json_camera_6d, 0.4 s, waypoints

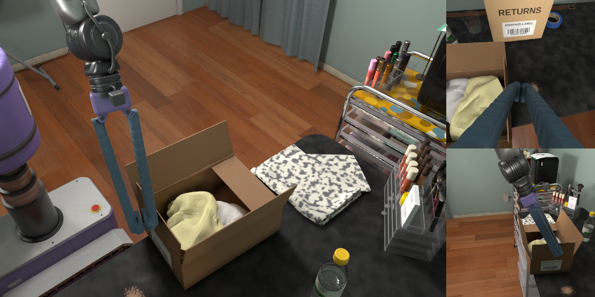R -186 166 899, 17 94 30, -92 26 -29, 0. Camera 949, 1 -71 -70
{"arm": {"position": [-0.186, 0.166, 0.899], "rotation": [0.348, 0.229, -0.909, -0.922, 0.261, -0.288], "gripper": 0.000}}

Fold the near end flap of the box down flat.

{"arm": {"position": [-0.143, 0.157, 0.932], "rotation": [0.349, 0.230, -0.908, -0.921, 0.265, -0.286], "gripper": 0.000}}
